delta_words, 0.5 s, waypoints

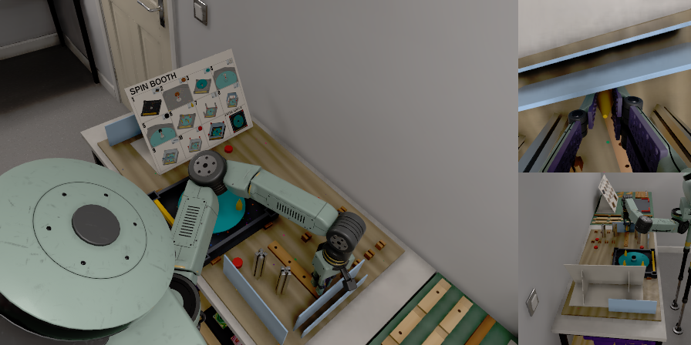R 259 951 480, 0 100 0, -90 0 -43, 18. Base. Camera 1023, 7 74 67, 100 -9 0

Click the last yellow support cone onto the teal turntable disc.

R left 4 up 64 away 5 tipaway 0 close 9 B500500500
